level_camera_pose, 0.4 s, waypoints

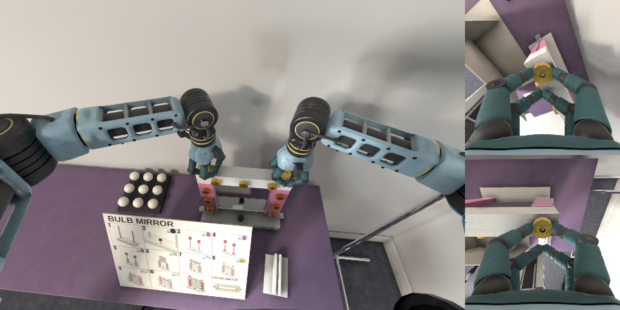R 153 487 294, 0 100 0, 100 0 -9, 22, tips 19 -19 130, 19 19 131, -19 6 126, -19 -6 126. L -69 488 324, 0 100 0, 57 0 82, 22, tips 19 19 131, 19 -19 131, -19 -6 126, -19 6 127. Base. Head -2 52. Camera 1547, 0 79 61, 100 0 0
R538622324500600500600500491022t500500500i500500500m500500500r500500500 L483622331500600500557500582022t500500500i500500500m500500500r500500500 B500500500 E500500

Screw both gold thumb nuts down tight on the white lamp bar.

R534622326499600500541500409007t500517493i500472488m500489494r500511494 L479622328500600500600500492007t500482493i500526489m500512494r500488494 E501500
